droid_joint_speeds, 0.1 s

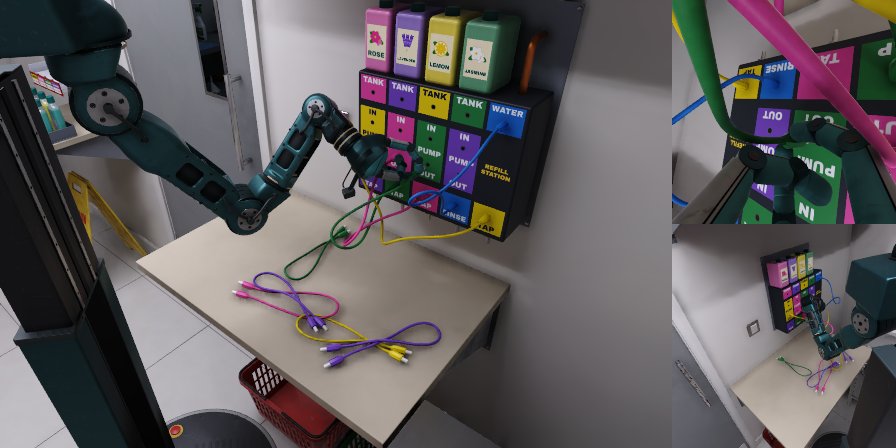R joints -18 29 111 -50 -103 -58, 642 50 1225, 88 -2 -48, 19 93 32, 23, tips 0 30 106, 14 8 150, -12 7 150. Torso joints 823. Base. Camera 338 -815 1713, 12 82 -56, 99 -16 -2

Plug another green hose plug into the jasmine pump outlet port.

[-0.02, 0.00, 0.00, -0.02, -0.01, 0.00, 0.94, 0.000, 0.000, 0.000, 0.000, 0.000, 0.000, 0.000, 0.000, 0.000, 0.000, 0.000, 0.000, 0.00]
